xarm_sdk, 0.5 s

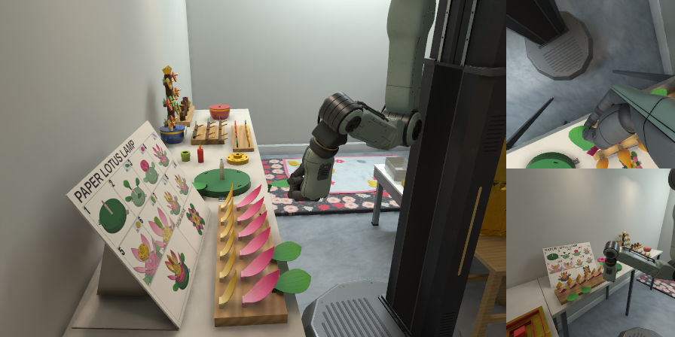R 352 30 101, 37 -80 -48, -9 48 -87, 0, tips 20 45 148, 23 63 150, 8 53 81, -13 49 72. Base. Camera 624 878 517, -18 -91 -38, -98 19 0
arm.set_servo_cartesian([352.0, 29.9, 101.1, -119.0, 6.0, -158.5])
arm.set_gripper_position(0)
arm.move_thumb(19.6, 45.3, 148.2)
arm.move_index(22.6, 62.6, 150.5)
arm.move_middle(8.4, 52.6, 80.7)
arm.move_ring(-13.2, 49.5, 71.5)
base.move(0.0, 0.0, 0.0)

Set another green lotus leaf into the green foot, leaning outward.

arm.set_servo_cartesian([353.8, -13.1, 110.8, -134.8, 19.2, -211.8])
arm.move_thumb(20.3, 49.4, 147.1)
arm.move_index(22.9, 58.4, 148.9)
arm.move_middle(8.4, 52.5, 81.3)
arm.move_ring(-13.2, 49.5, 72.0)
